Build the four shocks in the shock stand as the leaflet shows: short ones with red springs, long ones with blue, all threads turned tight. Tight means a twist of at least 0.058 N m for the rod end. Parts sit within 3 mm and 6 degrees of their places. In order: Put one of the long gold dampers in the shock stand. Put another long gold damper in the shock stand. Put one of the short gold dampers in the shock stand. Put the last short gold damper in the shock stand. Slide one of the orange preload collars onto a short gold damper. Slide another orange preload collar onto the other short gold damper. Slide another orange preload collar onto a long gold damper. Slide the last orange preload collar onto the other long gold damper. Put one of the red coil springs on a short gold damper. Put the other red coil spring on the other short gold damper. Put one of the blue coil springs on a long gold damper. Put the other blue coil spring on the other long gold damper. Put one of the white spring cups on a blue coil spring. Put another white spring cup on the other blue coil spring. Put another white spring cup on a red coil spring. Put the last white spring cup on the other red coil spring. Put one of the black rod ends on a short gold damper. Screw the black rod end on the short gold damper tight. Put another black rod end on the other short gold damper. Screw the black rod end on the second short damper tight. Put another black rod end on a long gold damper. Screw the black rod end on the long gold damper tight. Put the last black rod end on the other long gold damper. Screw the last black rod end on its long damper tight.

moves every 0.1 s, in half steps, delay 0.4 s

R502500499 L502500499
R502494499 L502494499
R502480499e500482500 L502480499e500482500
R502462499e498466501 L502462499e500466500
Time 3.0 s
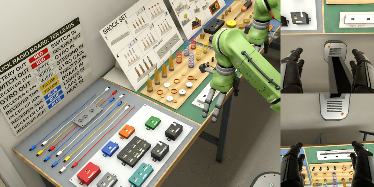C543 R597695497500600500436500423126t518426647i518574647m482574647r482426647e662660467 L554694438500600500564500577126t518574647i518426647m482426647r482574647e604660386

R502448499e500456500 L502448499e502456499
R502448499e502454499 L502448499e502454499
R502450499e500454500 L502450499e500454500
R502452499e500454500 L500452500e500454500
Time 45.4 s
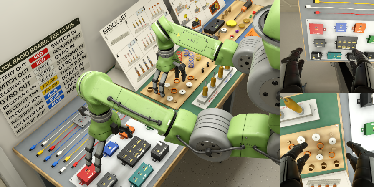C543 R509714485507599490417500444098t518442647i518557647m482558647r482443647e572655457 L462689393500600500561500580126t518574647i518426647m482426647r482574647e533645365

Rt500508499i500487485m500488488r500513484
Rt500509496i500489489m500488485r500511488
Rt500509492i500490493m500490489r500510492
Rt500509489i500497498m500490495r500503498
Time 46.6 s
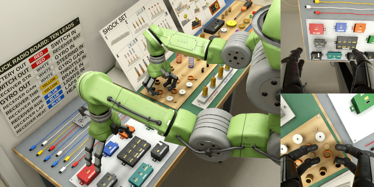C543 R504721486505599487408499461037t518473631i518525630m482526631r482475631e570655459 L462689392500600500561500580126t518574647i518426647m482426647r482574647e533645365

R503538498
R502520499
hold
hold
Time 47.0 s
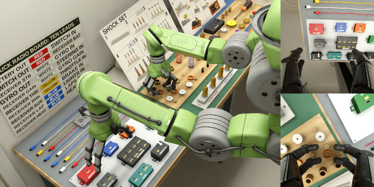C543 R504723486505599487408500461032t518475631i518523630m482524631r482477630e570655459 L462689392500600500561500580126t518574647i518426647m482426647r482574647e533645365

Rt500502500i500498500m500498500r500502500
Rt500504500i500495500m500495500r500504500
hold
Rt500504500i500495500m500495500r500504500
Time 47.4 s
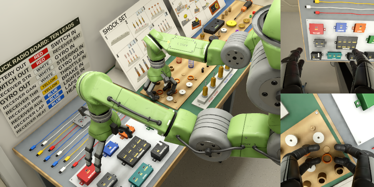C543 R504727486505599487408499461032t518476630i518524630m482524630r482476630e569655459 L462689392500600500561500580126t518574647i518426647m482426647r482574647e533645365

R504500500500502500500t500503500i500496501m500496501r500504501
Rm500501501r500499501
Rt500498500i500499500m500499500r500501500
Rt500500499i500497498m500496498r500503498
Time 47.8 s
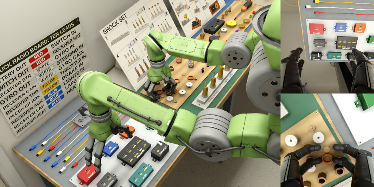C543 R504727486505599487408499461024t518480631i518519630m482520630r482479630e569655459 L462689392500600500561500580126t518574647i518426647m482426647r482574647e533645365

Rt500501499i500496497m500494498r500505498
R502500499499498498500t500503499i500495498m500493498r500506498
R502494499i500497499
R503486498500500500500
R504476500
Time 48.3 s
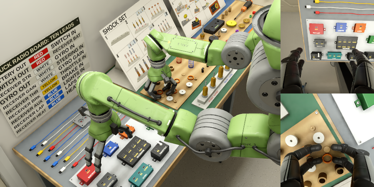C543 R504727486505599487407500462018t518481630i518515629m482519630r482480630e570655459 L462689392500600500561500580126t518574647i518426647m482426647r482574647e533645365

R504466500r500506498
R517450497
R536440490
R561442481
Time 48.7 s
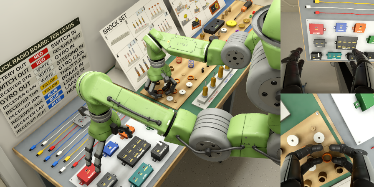C543 R505725486505599487408500462013t518483629i518512628m482518631r482480630e570655459 L462689393500600500561500580126t518574647i518426647m482426647r482574647e533645365

R583450475
R595456471t500500501i500504502m500498500r500503500
R595456471r500504500
R593458472i500504502
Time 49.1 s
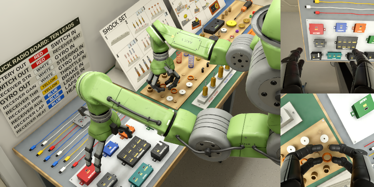C543 R511714484504599487408499462013t518483629i518512628m482518631r482481630e576658456 L462689393500600500561500580126t518574647i518426647m482426647r482574647e533645365

R594458473m500497499r500504499
R596460472r500504499
R591464473m500496498r500505498
R571488478m500495498
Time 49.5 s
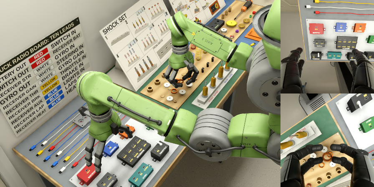C543 R530705479504599488408499462016t518483630i518516630m482519632r482481631e592661449 L463689392500600500561500580126t518574647i518426647m482426647r482574647e532645365

R547512485
R523520495r500506498
Rm500494497
R502502499r500506497
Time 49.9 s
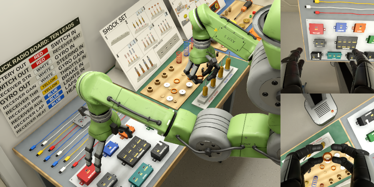C543 R547698474504599487408499462017t518483630i518516631m482519632r482482632e607657441 L463689392500600500561500580126t518574647i518426647m482426647r482574647e532645365

Rm500493497r500507497
hold
R503502498m500492496r500507496
R502522499r500508496
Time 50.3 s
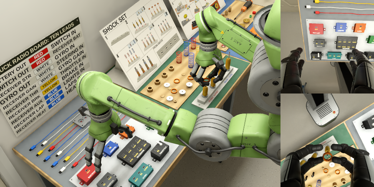C543 R549701473505599487408500462017t518483630i518516631m482519632r482482632e609658440 L462689393500600500561500580126t518574647i518426647m482426647r482574647e532645365

R501546502499500498500e498518501
R499552503m500491495e502514499
R501546502r500509495e503510498
R502540499
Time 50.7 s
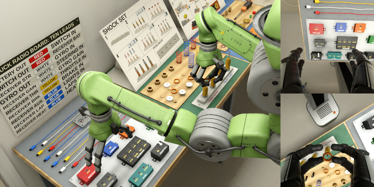C543 R550703473505599487408500462017t518483630i518516631m482519632r482482632e609660440 L463689392500600500561500580126t518574647i518426647m482426647r482574647e532645365

R503540498m500490495
R502536499
R502534499r500510494
R502522499m500489494
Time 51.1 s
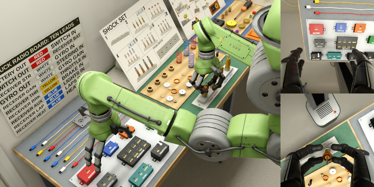C543 R550713473507599486408501462017t518483630i518516631m482519631r482482632e609662439 L462689393500600500561500580126t518574647i518426647m482426647r482574647e532645365

Rr500511494
hold
R502500499498500501500m500488494
Rr500512494
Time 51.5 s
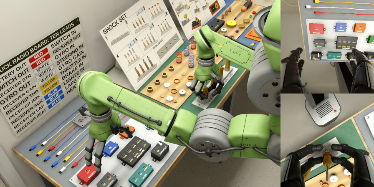C543 R550720473506599486408501462017t518483630i518516631m482519631r482482631e610665439 L462689393500600500561500580126t518574647i518426647m482426647r482574647e532645365

hold
Rt500497500i500503500m500490494r500509494
Rt500492500i500508500m500496494r500504494
Rm500497494r500503495
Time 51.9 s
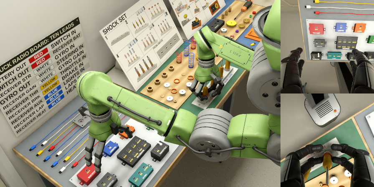C543 R550720473506599486408500462017t518483630i518516631m482519631r482481631e610665439 L462689392500600500561500580126t518574647i518426647m482426647r482574647e532645365

Rm500498495r500502496
Rm500499498r500501498
Rm500500499r500500499
R503496501m500501500r500499500
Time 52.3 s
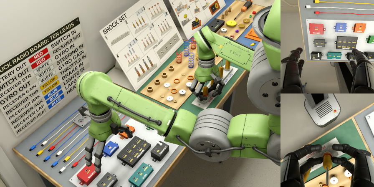C543 R550720473506599486408500462029t518477630i518522631m482519628r482481628e610665439 L462689393500600500561500580126t518574647i518426647m482426647r482574647e532645365

R503474501m500502501r500498501
R502448499m500504503r500496502
R497420502503496501500m500504503r500496503
R489406505504488502500
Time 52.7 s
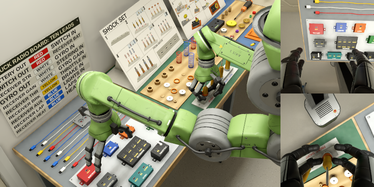C543 R550720473506599486408500462033t518475630i518524631m482519627r482480627e610665439 L462689393500600500561500580126t518574647i518426647m482426647r482574647e532645365

R461420517510462505500m500502501
R433450532518434510500r500499501
R413488541522416517500e456476520 Le498502501
R407516543521410523500e466492514
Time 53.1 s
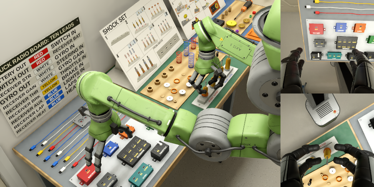C543 R549705474505599488409499459033t518475630i518524631m482523630r482477630e608659440 L462689393500600500561500580126t518574647i518426647m482426647r482574647e532645365

R409532539518408529500
R416540539514410531500
R429552536509422530500
R445570529504436526500
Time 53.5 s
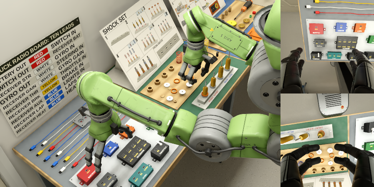C543 R532701481498600501443500418033t518475630i518524631m482524630r482476631e600654444 L462689393500600500561500580126t518574647i518426647m482426647r482574647e532645365

R465572516501460518500
R485564509502480511500
R497538502
R502516499
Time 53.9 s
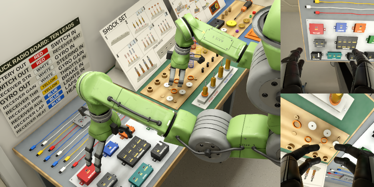C543 R516712488479598500496499400033t518475630i518524631m482524630r482476631e595659448 L462689392500600500561500580126t518574647i518426647m482426647r482574647e532646365

hold
hold
R503500505500526504500
R503498510501554509500
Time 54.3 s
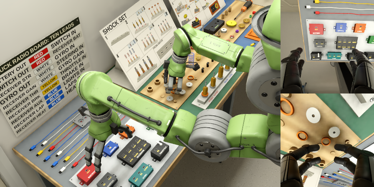C543 R513721489475597498505500400033t518475630i518524631m482524630r482476631e595661449 L462689393500600500561500580126t518574647i518426647m482426647r482574647e532646365

R505498511502578511500
R505496511505590511500
R506498510506594510500
R508498509508594509500
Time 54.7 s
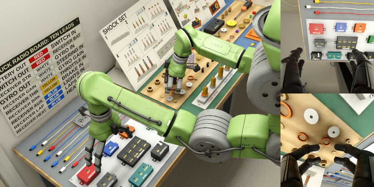C543 R514721491472596503487500401033t518475630i518524631m482524630r482476631e597662447 L462689393500600500561500580126t518574647i518426647m482426647r482574647e532646365

R507498508507582508500
R506498506506566506500
R505498504505540504500
hold
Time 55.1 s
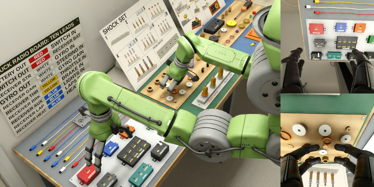C543 R515720494475594525430500428033t518475630i518524631m482524630r482476631e599665443 L463689392500600500561500580126t518574647i518426647m482426647r482574647e532645365

hold
R503498498
hold
hold
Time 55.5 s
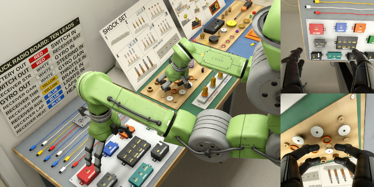C543 R515720495482592535411500454033t518475630i518524631m482524630r482476631e598665442 L462689393500600500561500580126t518574647i518426647m482426647r482574647e532646365

hold
R502500499
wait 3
R502520499
R502540499
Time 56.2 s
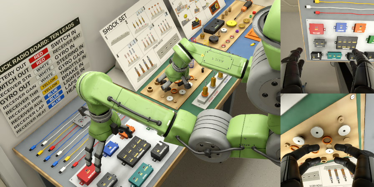C543 R516720495482592535411500453033t518475630i518524631m482524630r482476631e598665442 L462689393500600500561500580126t518574647i518426647m482426647r482574647e532646365

R502534499
hold
hold
R504502500i500501501
Rt500503501i500498501m500498501r500503500
